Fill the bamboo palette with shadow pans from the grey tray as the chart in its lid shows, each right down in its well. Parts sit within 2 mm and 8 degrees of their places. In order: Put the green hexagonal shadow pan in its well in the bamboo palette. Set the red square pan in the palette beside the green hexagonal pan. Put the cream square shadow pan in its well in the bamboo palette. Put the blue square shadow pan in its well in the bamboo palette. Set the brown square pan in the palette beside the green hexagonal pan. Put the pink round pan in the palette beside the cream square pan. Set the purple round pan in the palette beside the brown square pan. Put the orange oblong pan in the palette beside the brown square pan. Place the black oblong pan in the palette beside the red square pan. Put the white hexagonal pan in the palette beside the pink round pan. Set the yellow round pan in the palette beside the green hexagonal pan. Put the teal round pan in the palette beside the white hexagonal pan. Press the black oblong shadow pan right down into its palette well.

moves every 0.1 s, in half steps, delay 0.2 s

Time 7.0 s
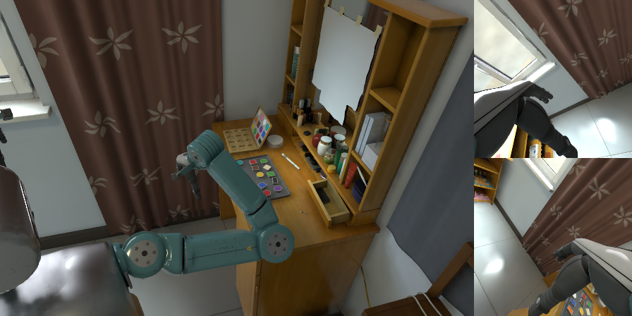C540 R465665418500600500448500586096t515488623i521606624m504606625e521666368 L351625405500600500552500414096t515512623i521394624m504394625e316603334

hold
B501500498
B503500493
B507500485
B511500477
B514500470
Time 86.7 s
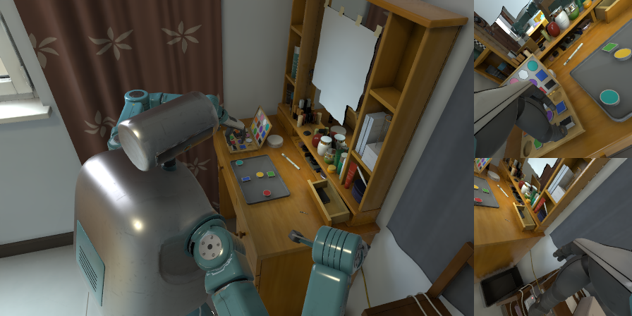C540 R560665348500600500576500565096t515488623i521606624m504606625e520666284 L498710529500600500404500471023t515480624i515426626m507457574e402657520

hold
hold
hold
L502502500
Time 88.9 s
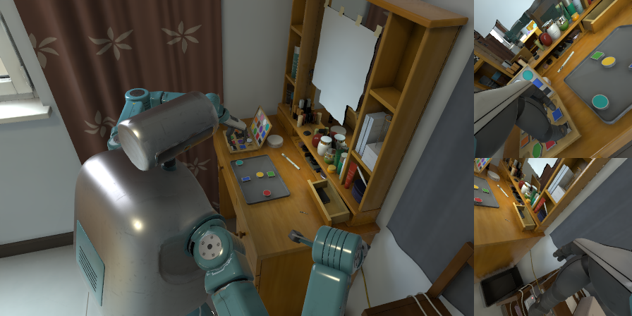C540 R560665348500600500576500565096t515488623i521606624m504606625e520666284 L503707521500600500404500471022t515479624i515427625m507457574e409656520

L556502405500466500500e598494492
L556506405500466500500e609498483
L555514409500468500500e609506475
L548522418500470498500e602512469
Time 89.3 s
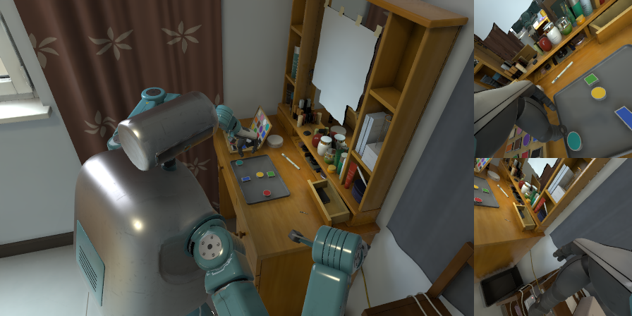C540 R560665348500600500576500565096t515488623i521606624m504606625e520666284 L514706502500600500414500449022t515479624i515427626m507457574e429655519

L534524440500478498500
L521524463500486500500
L509514484498492500500
hold
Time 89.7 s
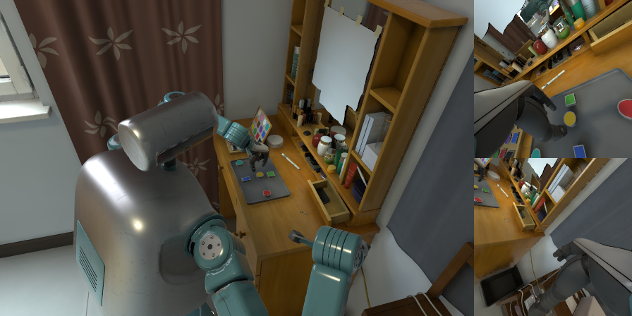C540 R560665348500600500576500565096t515488623i521606624m504606625e520666284 L523711486500600500425500434022t515479624i515427626m507457574e446658513

L500500500500500500500
hold
hold
L498512500
L498524502
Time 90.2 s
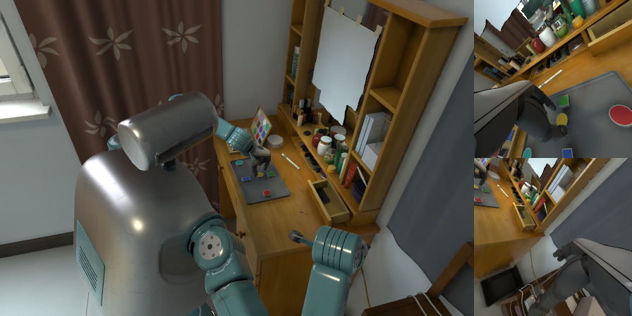C540 R560665348500600500576500565096t515488623i521606624m504606625e520666284 L524712485500600500426500432022t515479624i515427626m507457574e447658512

L500524502
L500516500
L500508498
L500504500
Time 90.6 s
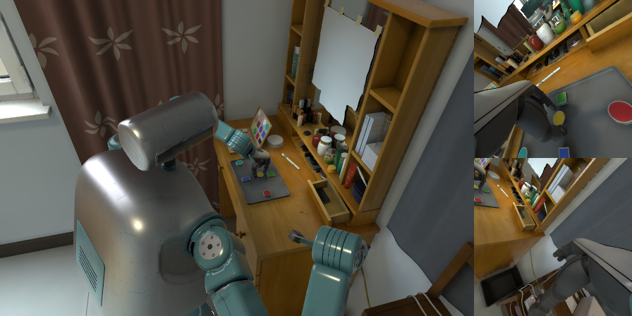C540 R560665348500600500576500565096t515488623i521606624m504606625e520666284 L524716485500600500426500432022t515479624i515427626m507457574e446661512

hold
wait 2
Lt500495500i500506500
hold
Li500506500
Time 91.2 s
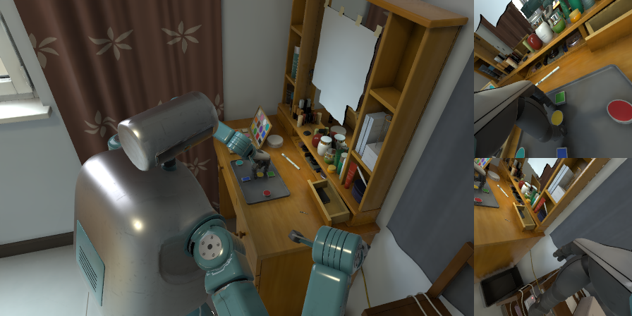C540 R560665348500600500576500565096t515488623i521606624m504606625e520666284 L524717485500600500426500432020t515478624i515428626m507457574e446661512

Lt500496500i500506500
Lt500499500i501504499
Lt500495499i501507498m500500498
Lt500490498i501510497m500500497
Lt501489497m500500497
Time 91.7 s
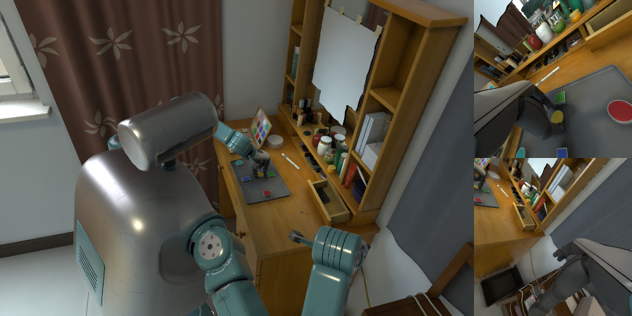C540 R560665348500600500576500565096t515488623i521606624m504606625e520666284 L524717485500600500426500432015t515475625i515433626m507457574e446661512

L500494500t501488497i501510497m500500497
L500480500m500500497
L493466516m500500497
L480456543i502511498m500500497
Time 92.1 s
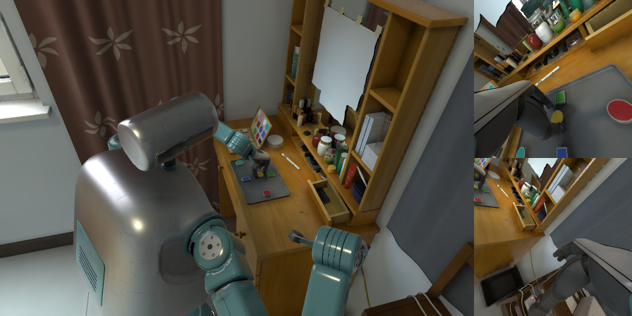C540 R560665348500600500576500565096t515488623i521606624m504606625e520666284 L524716485500600500426500432013t515474624i515434625m507457570e446660512

L468458570e438472525
L459470588m500500497e424478526
L455484597e417488523
L453494600t500490498m500500497e418496519
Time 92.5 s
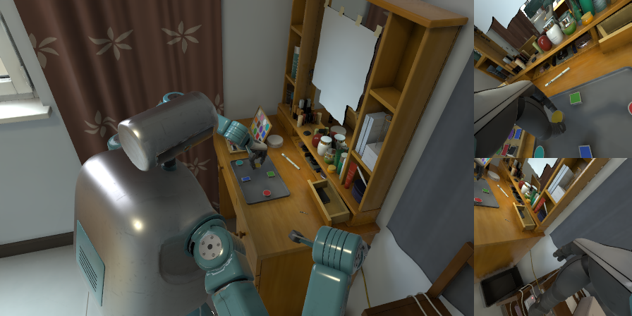C540 R560665348500600500576500565096t515488623i521606624m504606625e520666284 L519707496500600500426500433013t516473624i516434626m507457567e435655517

L454496602e421498514
L453498600e426500509
L454500602t501489498i501511497m500499499e433502504
L451502600e441502500
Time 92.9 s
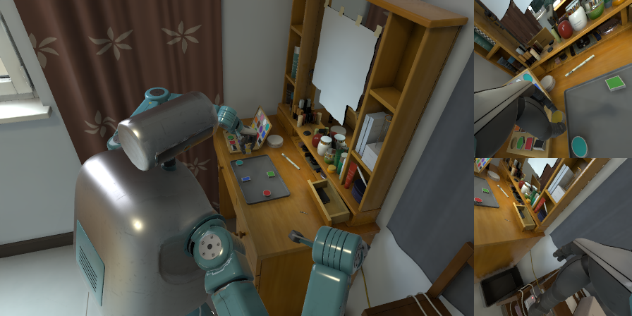C540 R560665348500600500576500565096t515488623i521606624m504606625e520666284 L509706517500600500426500433014t515474624i516434626m507457564e418655520

L451504600e449502498
L453508600e459504498
L455512597e469506498
L458518593e475508497
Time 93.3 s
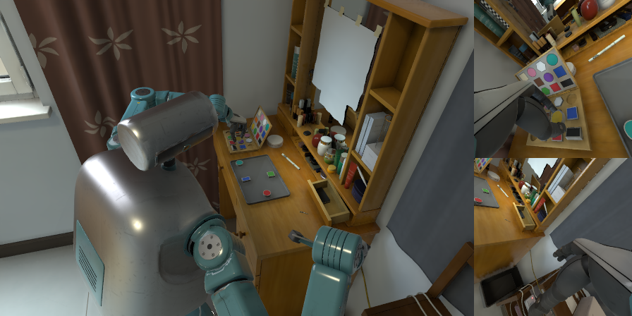C540 R560665348500600500576500565096t515488623i521606624m504606625e520666284 L499707538500600500426500433014t515474625i515434626m507456563e407655520

L465522575e483508497
L476526550
L489520527
L496510509
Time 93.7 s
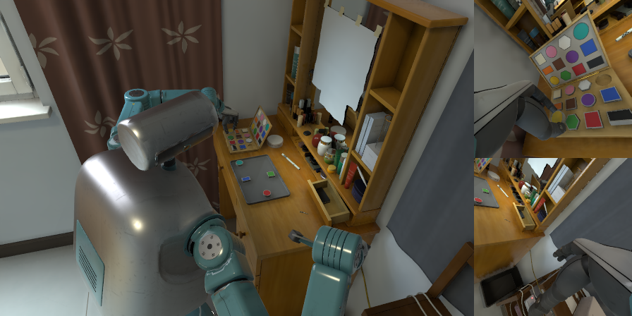C540 R560665348500600500576500565096t515488623i521606624m504606625e520666284 L491711556500600500426500433014t515474625i515434626m507456563e403657520

hold
hold
hold
L504504499
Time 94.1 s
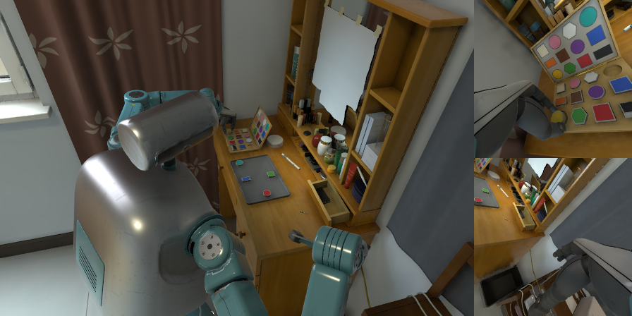C540 R560665348500600500576500565096t515488623i521606624m504606625e520666284 L490713558500600500426500433014t515474625i515434626m507456563e403658520

L506508499
hold
hold
L500500500
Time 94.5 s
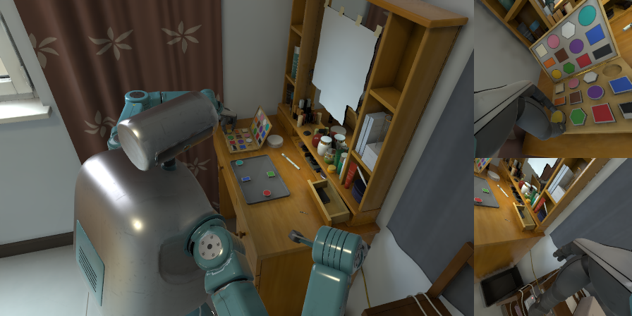C540 R560665348500600500576500565096t515488623i521606624m504606625e520666284 L491714558500600500426500432014t515474625i515434626m507456563e404658520

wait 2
Lt501494499i501505499
Lt501500500i500501500
Lt500501500i500499500
Lt500502500i500499500
Lt499502500i500498500
